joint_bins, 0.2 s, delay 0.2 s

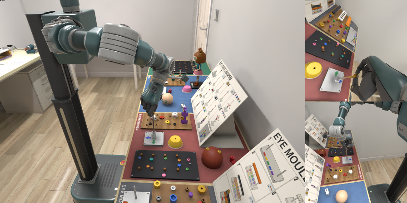R joints 96 39 -121 109 -87 100 -8, 402 -201 142, -19 6 -98, -29 -96 0, 3, tips 18 34 106, 18 59 108, 7 45 63, -10 43 56, -22 42 51. Torso joints 753. Base. Camera 473 -872 615, -8 85 -52, 100 8 -4

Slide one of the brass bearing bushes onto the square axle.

125 127 124 138 109 123 150 0 128 128 128 128 128 128 128 128 128 128 128 128 128 128 128 128 128 128 128
